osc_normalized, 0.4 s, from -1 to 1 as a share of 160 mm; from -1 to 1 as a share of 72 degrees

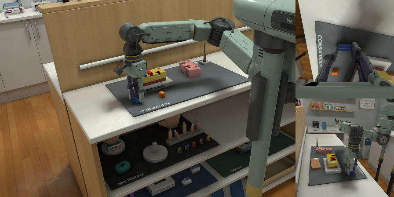R 567 357 37, 0 -1 -100, 94 34 -1, 39. Base. Camera -405 555 525, 87 -21 -45, -28 -96 -8

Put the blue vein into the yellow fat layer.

[0.010, -0.006, 0.119, 0.000, 0.001, -0.007, 0.45, 0.000, 0.000, 0.000]
